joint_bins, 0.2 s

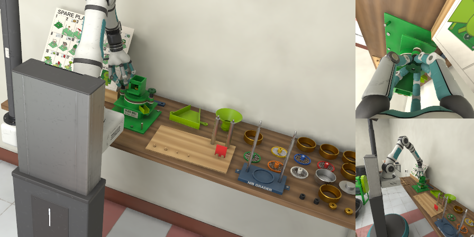R joints -17 29 106 -20 56 65, 542 75 146, -6 -32 -94, 82 -56 13, 28, tips 0 -23 147, 16 -11 146, 18 11 143, -8 21 145, -24 -3 146. Torso joints 703. Base. Camera -1106 -655 1119, 82 22 -53, 34 -93 13

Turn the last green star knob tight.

126 128 130 123 124 122 19 128 128 128 128 129 128 127 129 128 127 128 128 128 127 128 128 128 128 128
